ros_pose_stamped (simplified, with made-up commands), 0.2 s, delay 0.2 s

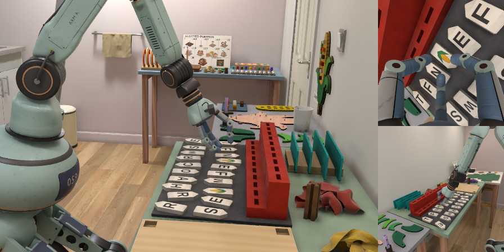R 476 84 805, 56 -4 -82, -83 -1 -56, 38, tips 0 -27 147, 23 14 147, -24 14 147. Base. Camera 527 -1133 1204, -12 95 -27, 99 13 2
pose: {position: {x: 0.4759, y: 0.0841, z: 0.8053}, orientation: {x: -0.672, y: 0.678, z: -0.224, w: 0.193}}
gripper: {position: 0.0382}
thumb: {thumb_x: 0.0000, thumb_y: -0.0270, thumb_z: 0.1466}
index: {index_x: 0.0233, index_y: 0.0137, index_z: 0.1469}
middle: {middle_x: -0.0236, middle_y: 0.0137, middle_z: 0.1469}
base: {forward: 0.0000, left: 0.0000, turn_left: 0.000}

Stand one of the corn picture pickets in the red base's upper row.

pose: {position: {x: 0.4883, y: 0.0844, z: 0.7984}, orientation: {x: -0.680, y: 0.682, z: -0.191, w: 0.191}}
gripper: {position: 0.0386}
index: {index_x: 0.0236, index_y: 0.0139, index_z: 0.1470}
middle: {middle_x: -0.0238, middle_y: 0.0139, middle_z: 0.1470}
